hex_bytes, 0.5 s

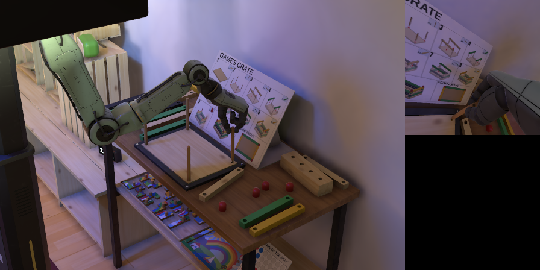R 107 1137 1905, 2 100 0, 99 -2 11, 0, tips 20 42 149, 22 68 150, 8 54 76, -13 51 68. Base. Camera 1289, 0 52 85, 100 0 0

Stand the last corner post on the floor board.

7F87F1837800800800FFF800800800800800800800800800800800800800800800
